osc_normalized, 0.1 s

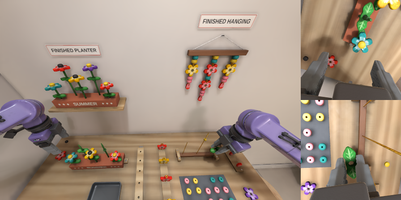R 293 -374 180, 12 17 -98, 99 0 12, 19. L 471 331 200, 0 -3 -100, -100 0 0, 72. Base. Camera 134 -20 642, 78 -18 -60, -22 -97 0

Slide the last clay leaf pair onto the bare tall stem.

[0.050, 0.131, 0.049, -0.003, -0.001, -0.011, 1.00, 0.061, 0.121, -0.072, 0.001, -0.003, 0.113, -0.58, 0.000, 0.000, 0.000]
